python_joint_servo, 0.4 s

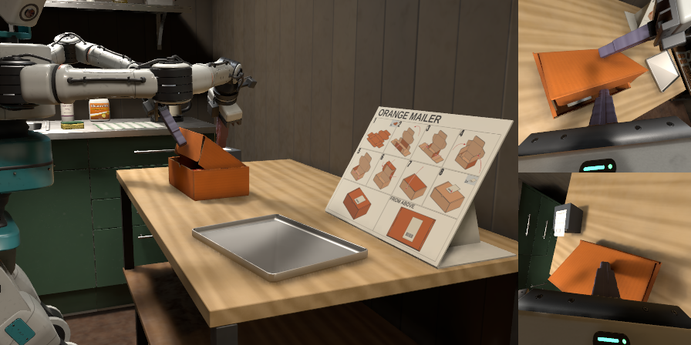R joints 90 31 -85 72 106 -65 41, 614 -63 962, 20 53 -82, 1 -84 -54, 0. L joints 114 33 -117 103 112 -35 46, 513 -3 968, 25 -58 -77, -31 -81 51, 0. Torso joints 321. Base. Camera -114 -1413 1169, 53 83 -19, 84 -54 0
right.servo_j([1.575, 0.537, -1.480, 1.261, 1.846, -1.133, 0.714])
right.gripper.move(0.000)
left.servo_j([1.990, 0.578, -2.034, 1.799, 1.950, -0.605, 0.808])
left.gripper.move(0.000)
torso.move(0.321)
base.move(0.000, 0.000, 0.000)

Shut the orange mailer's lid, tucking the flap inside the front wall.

right.servo_j([1.549, 0.560, -1.488, 1.310, 1.823, -1.105, 0.733])
left.servo_j([1.951, 0.570, -2.076, 1.815, 1.876, -0.542, 0.850])
